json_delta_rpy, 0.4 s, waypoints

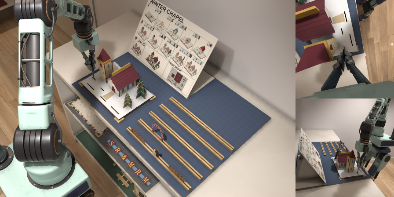R 431 386 926, 0 0 -100, -100 0 0, 4. Base. Camera -45 -543 1914, 42 48 -77, 75 -66 0

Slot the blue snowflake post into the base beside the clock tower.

{"arm": {"position": {"x": 0.0, "y": 0.0, "z": -0.1}, "rotation": {"roll": -0.1, "pitch": 0.0, "yaw": 0.0}, "grip": 0.13}, "base": {"forward": -0.1, "left": 0.2, "turn_left": 0.0}}
